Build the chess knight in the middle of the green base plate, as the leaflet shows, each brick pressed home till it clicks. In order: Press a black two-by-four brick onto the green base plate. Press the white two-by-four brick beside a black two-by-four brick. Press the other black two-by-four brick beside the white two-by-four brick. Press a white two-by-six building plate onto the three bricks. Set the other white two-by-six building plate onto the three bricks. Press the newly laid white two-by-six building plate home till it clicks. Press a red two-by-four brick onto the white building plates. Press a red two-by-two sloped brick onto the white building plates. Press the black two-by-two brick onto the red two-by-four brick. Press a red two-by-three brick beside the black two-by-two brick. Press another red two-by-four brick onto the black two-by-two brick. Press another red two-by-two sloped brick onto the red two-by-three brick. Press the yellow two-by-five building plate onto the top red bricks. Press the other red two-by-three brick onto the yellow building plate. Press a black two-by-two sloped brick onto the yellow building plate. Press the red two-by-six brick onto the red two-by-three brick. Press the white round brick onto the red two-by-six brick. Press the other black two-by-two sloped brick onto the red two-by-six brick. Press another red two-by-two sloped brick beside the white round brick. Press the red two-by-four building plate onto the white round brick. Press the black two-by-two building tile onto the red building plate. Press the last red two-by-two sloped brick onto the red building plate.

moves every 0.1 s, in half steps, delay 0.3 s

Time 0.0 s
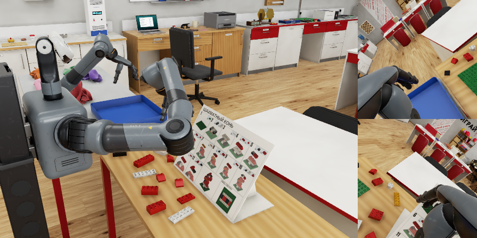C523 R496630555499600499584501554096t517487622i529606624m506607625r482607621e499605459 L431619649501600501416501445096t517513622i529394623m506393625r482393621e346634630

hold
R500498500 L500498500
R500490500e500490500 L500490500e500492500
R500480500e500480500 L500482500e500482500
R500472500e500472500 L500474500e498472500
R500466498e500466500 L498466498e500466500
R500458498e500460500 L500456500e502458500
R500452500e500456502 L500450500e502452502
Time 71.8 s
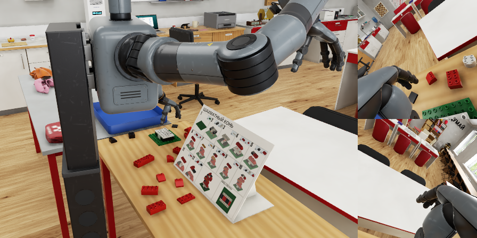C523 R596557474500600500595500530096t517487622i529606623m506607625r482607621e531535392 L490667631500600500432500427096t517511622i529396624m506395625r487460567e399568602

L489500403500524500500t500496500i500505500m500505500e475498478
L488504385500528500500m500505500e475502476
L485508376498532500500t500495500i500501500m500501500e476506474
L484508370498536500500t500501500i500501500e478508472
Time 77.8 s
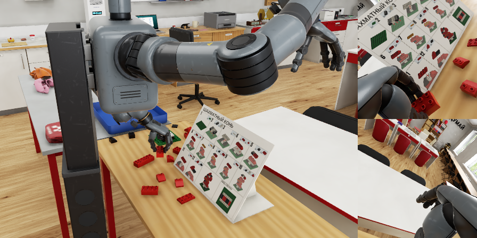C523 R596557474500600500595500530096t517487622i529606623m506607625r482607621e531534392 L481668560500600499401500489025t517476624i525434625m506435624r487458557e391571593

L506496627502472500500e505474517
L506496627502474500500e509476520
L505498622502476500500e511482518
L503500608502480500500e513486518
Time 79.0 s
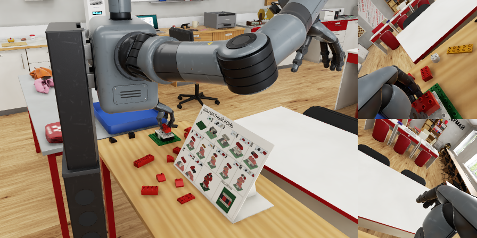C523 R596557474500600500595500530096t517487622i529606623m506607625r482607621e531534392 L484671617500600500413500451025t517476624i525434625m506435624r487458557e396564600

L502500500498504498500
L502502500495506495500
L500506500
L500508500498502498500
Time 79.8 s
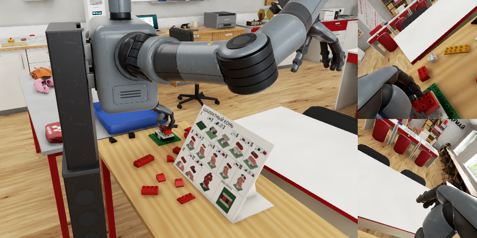C523 R596557474500600500595500530096t517487622i529606623m506607625r482607621e531534392 L485673616502600497411501453025t517476624i525434625m506435624r487458557e395567599

L498514500t505468489m500515494r500499499
L498518498
L496522497
L494526497
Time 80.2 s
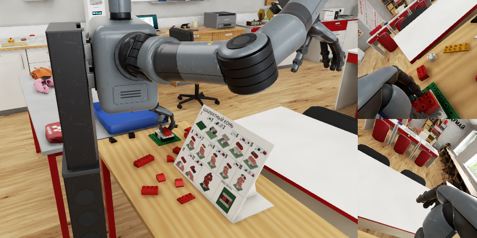C523 R596557474500600500595500530096t517487622i529606623m506607625r482607621e531534392 L485674616503600498411501453025t517476624i525434625m506435624r486458557e395569598

L494526497
L494524497t503468489
L494526497
hold
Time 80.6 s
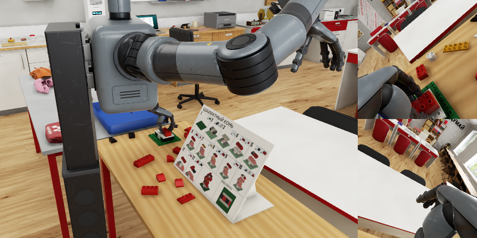C523 R595557474500600500595500530096t517487622i529606623m506607625r482607621e531534392 L485676616503600498411502454025t517476623i525434625m506435624r486457556e395570597

hold
hold
L496512499t502483496i499508498m500508497
L498502500t500499500i500500501m500501500
L500500500t500501500i500499500m500499500
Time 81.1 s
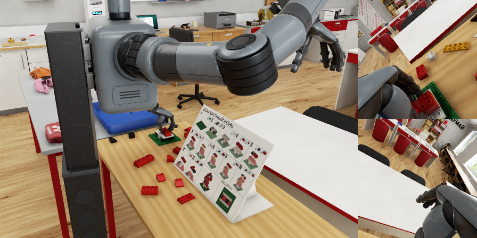C523 R595557473500600500595500530096t517487622i529606623m506607625r482607621e531534392 L485676616503600498412502453025t516476623i525435625m506435624r486457556e395571597

L500498500t500501500i500499500m500499500
L498488500t500501500i500498500m500498500
L500474500t500502500i500498500m500498500
L501464496t500507500i501491500m500491500r500502504
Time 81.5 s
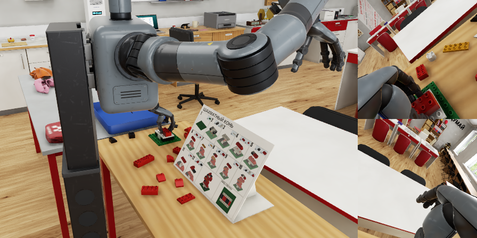C523 R596557474500600500595500530096t517487622i529606623m506607625r482607621e531534392 L485675616502600497412501453030t516479624i525433625m506433624r486457556e395569598

L504462488t501511500i501487499m500486500r500503506
L508470465t501510500i501487499m500486500r500502507e504472513
L514480439502502500500r500501506e503490507
L516488413t500502500r500500504
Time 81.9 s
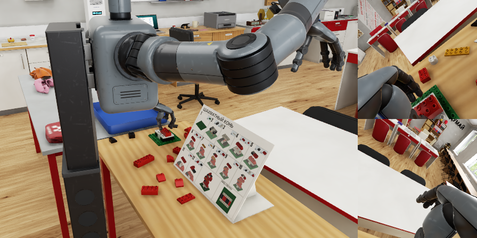C523 R596557474500600500595500530096t517487622i529606623m506607625r482607621e531534392 L485668615502600497411501453045t516485624i526424625m506424625r487459560e394563600

L515494391500502502500
L509498380500502502500r500500501
L504500373502502500500r500500501e491548470
L496504370502504500500
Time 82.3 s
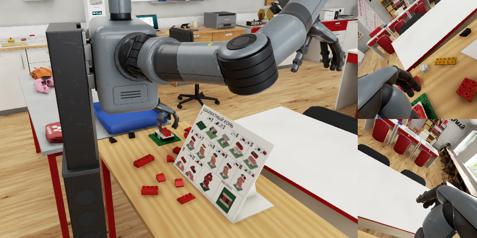C523 R596557474500600500595500530096t517487622i529606623m506607625r482607621e531535392 L488665597502600498411501454058t517491624i527416624m506416625r487460566e394564599

L488508373
L482512374
L480514373500502502500e486552435
L479518375e494548436
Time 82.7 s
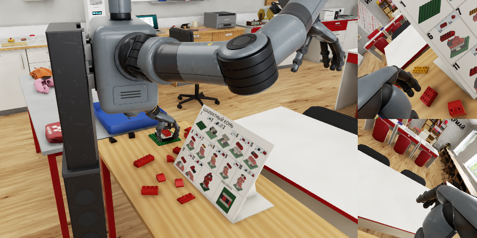C523 R596557474500600500595500530096t517487622i529606623m506607625r482607621e531534392 L487666570501600500410501456058t517491624i527416624m506416625r487460567e391576589

L482520384500502502500
L487520401
L492520420500502500500
L495520444
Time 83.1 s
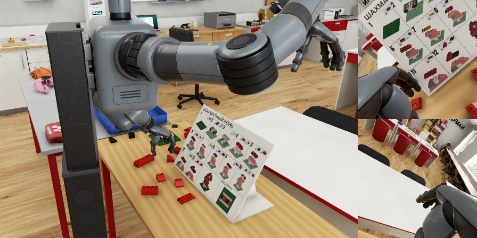C523 R596557474500600500595500530096t517487622i529606623m506607625r482607621e531534392 L483669547500600500410501457058t517491624i527416624m506416625r487460567e389585578

L497518465498502500500
L499510484
hold
hold
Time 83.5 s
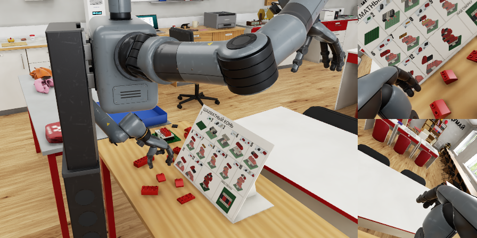C523 R596557474500600500595500530096t517487622i529606623m506607625r482607621e531534392 L481674531500600501409501458058t517491624i527416624m506416625r487460567e389592567

hold
L501510494t500497500i500503500m500503500
L504522488t500495500i499506500m500505500
L504532488m500505500
L504536488t500496500i500505500m500505500
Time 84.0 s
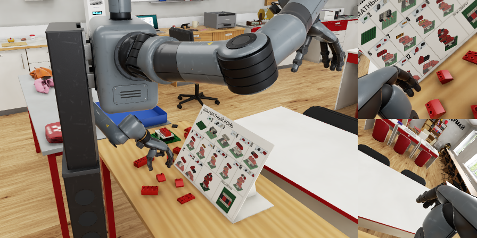C523 R596557474500600500595500530096t517487622i529606623m506607625r482607621e531534392 L481675530500600500409500458058t517491624i527416624m506416625r487460567e390593565

L503532492t500496500i500505500m500505500
L501522496t500496500m500505500
L500510500t500496500i500504500m500505500
Lt500496500i500504500m500505500
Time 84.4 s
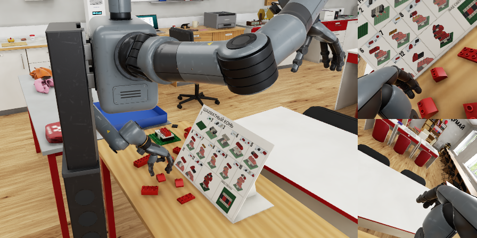C523 R596557474500600500595500530096t517487622i529606623m506607625r482607621e531534392 L482682527500600500409500458047t517486624i526423624m506422625r487460567e392596563

Lt500496500i500504500m500505500
L500500500t500496500i500504500m500505500
Lt500495500i500504500m500505500
Lt500495500i500504500m500505500
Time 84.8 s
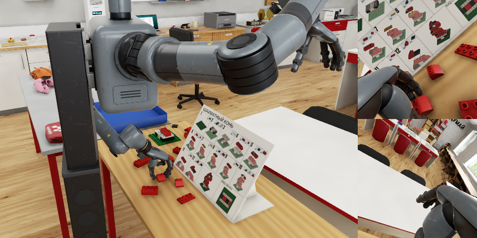C523 R596557474500600500595500530096t517487622i529606623m506607625r482607621e531534392 L482684527500600500409500458036t517481624i526428624m506429625r487460567e393597562

Lt500500499i500504500m500501500
L500498500t500493499i500502500m500503499
L500488500t501481495i499507498m500508496r500500497e499500506
L500478502t503470490i499512496m500513494e496494510
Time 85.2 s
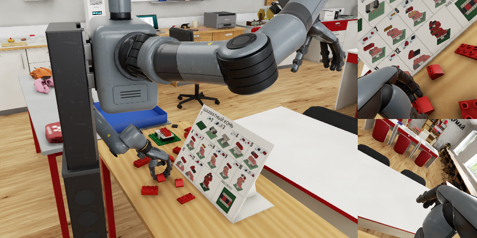C523 R596557474500600500595500530096t517487622i529606623m506607625r482607621e531534392 L482684527500600500409500458029t517478624i525432625m506433625r487460567e393597562

L502470511500506500500t503469489i499514495m500515493r500500497
L505468519500516500500i499515495m500516494r500500497
L505468531500532500500t503471490r500500497
L506468541500544500500t502475492i499509497r500500497
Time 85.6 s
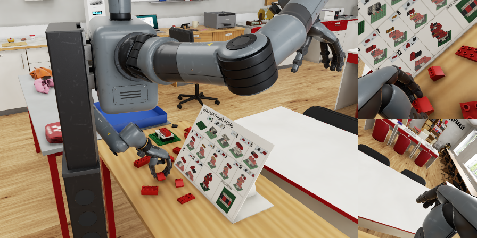C523 R596557474500600500595500530096t517487622i529606623m506607625r482607621e531534392 L482681527500600500409500458026t517475623i525433625m506433624r487460564e392596564

L506468554500556500500t502481495i500506499m500514495r500500497
L506468564500562500500t502478493i499508498m500516493e542430632
L505466570500566500500t502475492i499510497m500517492r500499498
L501468569498568500500t502472490i499511496m500519491r500499498
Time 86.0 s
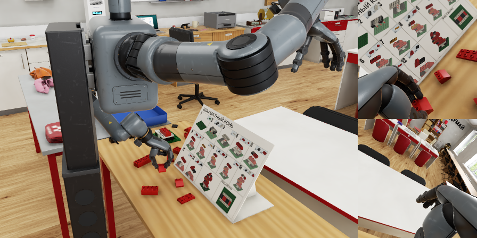C523 R596557474500600500595500530096t517487622i529606623m506607625r482607621e531534392 L483673534500600500401500484023t517473623i525436623m506432625r487460560e394587582

L499470571498568500500
L497474572500568500500m500519492r500499499
L496476574500568500500
L496478576500568500500
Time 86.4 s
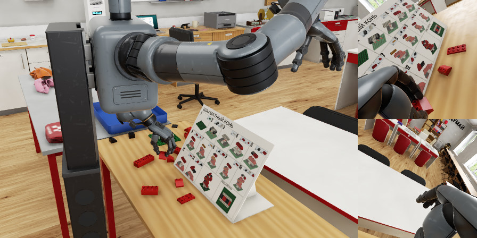C523 R596557474500600500595500530096t517487622i529606623m506607625r482607621e531534392 L484666549500600500406500533022t517473623i525436624m506432625r487459558e407566608

L494478578500568500500
L491480580500568500500
L489484581500568502500
L487486583500568502500
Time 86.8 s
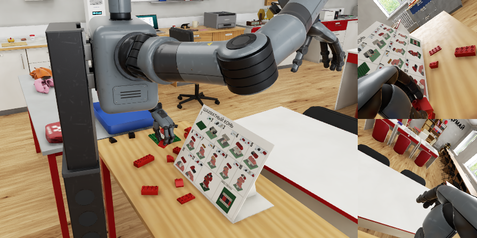C523 R596557474500600500595500530096t517487622i529606623m506607625r482607621e531534392 L483661565501600500435500576022t517473623i525436624m506432625r487458557e422546618

L487490583500568502500
L487494585500568502500
L489496585500568502500
L489500585502568502500
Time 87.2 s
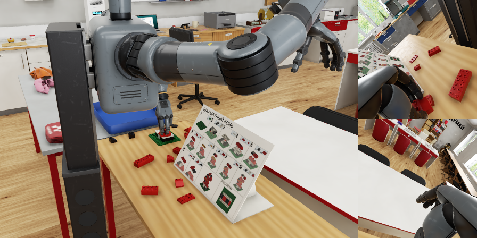C523 R596557474500600500595500530096t517487622i529606623m506607625r482607621e531534392 L481656583501600500479500598022t517473623i525436624m506432625r487458557e428540620

L491506586502568502500
L490512588502568502500
L492518588502568500500
L495524582502566500500
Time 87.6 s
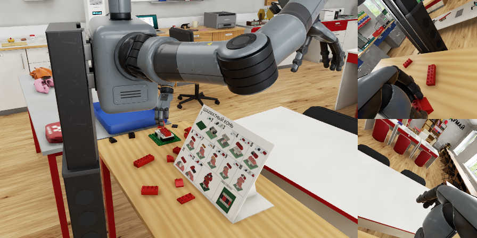C523 R596557474500600500595500530096t517487622i529606623m506607625r482607621e531534392 L478655601501600500530500595022t517473623i525436624m506432625r487458557e432545621

L499530571502560502500
L501534559502552502500
L502536541502538500500
L502536523502526500500
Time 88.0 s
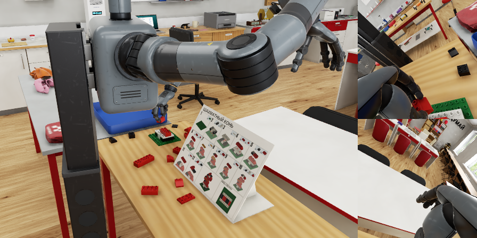C523 R596557474500600500595500530096t517487622i529606623m506607625r482607621e531534392 L477657617501600499567500574022t517473623i525436624m506432625r487458557e436551621

L500532510502514500500
L500524502
Lt501473490i499510497m500519491r500499499
L500504498
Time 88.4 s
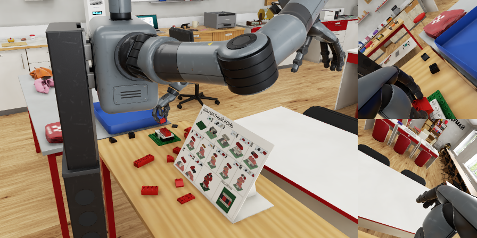C523 R596557474500600500595500530096t517487622i529606623m506607625r482607621e531534392 L478665627500600499587501550022t517473623i525436624m506432625r487458557e442559621

L500502500
hold
L500500500502500502500
L502500498507506509500
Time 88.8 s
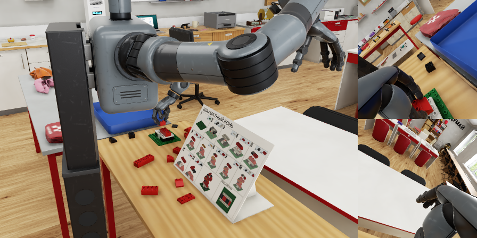C523 R596557474500600500595500530096t517487622i529606623m506607625r482607621e531534392 L478667627500600500587500549022t517473623i525436624m506432625r486457556e443560621

L505500497511512518500
L507502495512512524500
L507502495514512525500
L505500497510508516500
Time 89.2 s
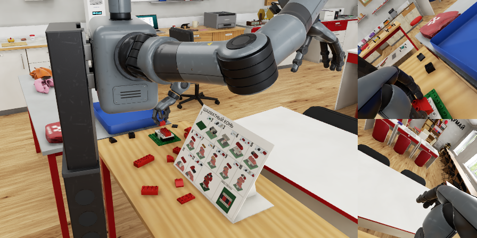C523 R595557474500600500595500530096t517487622i529606623m506607625r482607621e531534392 L478667627495600503588503547022t517473623i525436624m506432625r486457556e445562621

hold
hold
hold
L500508502
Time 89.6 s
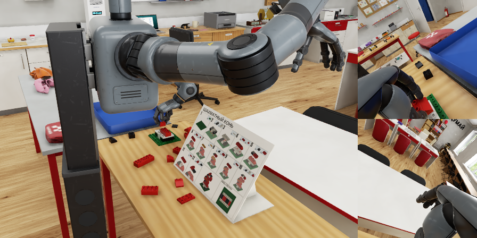C523 R596557474500600500595500530096t517487622i529606623m506607625r482607621e531534392 L478667627482598511590512541022t516473623i525436624m506432625r486457556e451565620

L500518502498500500500
L500522500
L500520498t502473491m500520490
L500516498
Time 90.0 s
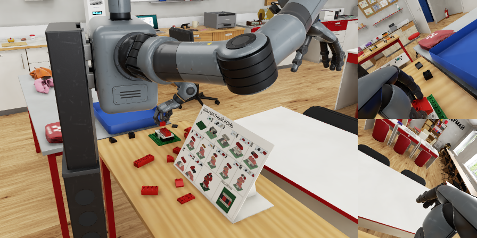C523 R596557474500600500595500530096t517487622i529606623m506607625r482607621e531534392 L478668627482598511590512541022t516473623i525436624m506432625r486457556e451566620

L498514498
L500512498
L500510500
L502512500
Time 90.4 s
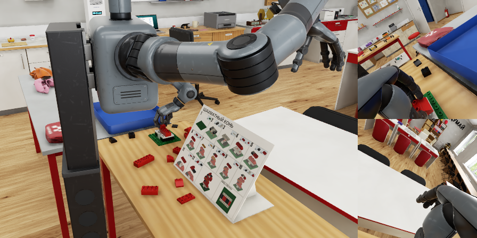C523 R596557474500600500595500530096t517487622i529606623m506607625r482607621e531534392 L478672627482598510590512541023t517473623i525436624m506432625r486457556e452569619

L502514500
L502516500
L502516500
hold
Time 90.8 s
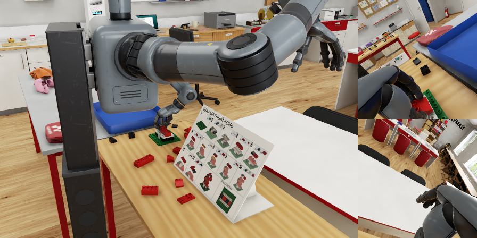C523 R596557474500600500595500530096t517487622i529606623m506607625r482607621e531534392 L478674627482598511590512542023t516473623i525436624m506433625r486457556e454571618

hold
L500506500t501486497i500505499m500511496
L500502500t500501500i500501500m500501500
L500500500i500499500m500499500
L500498500t500501500i500498500m500499500
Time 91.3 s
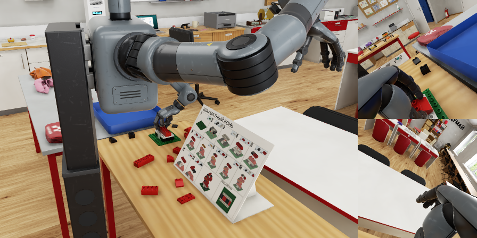C523 R595557474500600500595500530096t517487622i529606623m506607625r482607621e531534392 L478675627482598511590512541023t516473623i525436624m506432625r486457556e454571618

L500490500t500501500i500497500m500499500
L498476500t500502499i500496500m500498499
L498460500t500509500i501490501m500492499r500502504
L490452498t500513501i501485501m500487500r500503506
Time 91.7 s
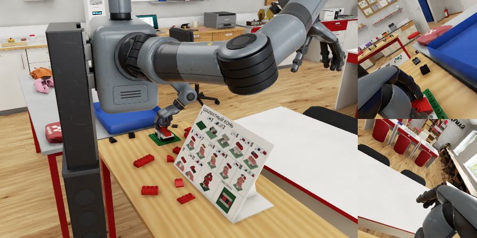C523 R596557474500600500595500530096t517487622i529606623m506607625r482607621e531534392 L478674627482598511590512541027t516476623i525435624m506430625r486457556e453570618

L468456495497502495500t500512501i501486501m500488500r500502508
L441468491493502491500m500493500
L415484489492504489500m500498500r500500504
L397502486492506489500
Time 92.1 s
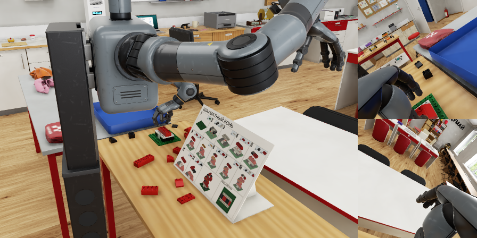C523 R596557474500600500595500530096t517487622i529606623m506607625r482607621e531534392 L478667627483598511590512541043t516483623i526425625m506422625r487459559e450565620

L391520485492508489500i500499500r500500502
L401532484492508489500
L417538487492506489500
L437536490491504491500
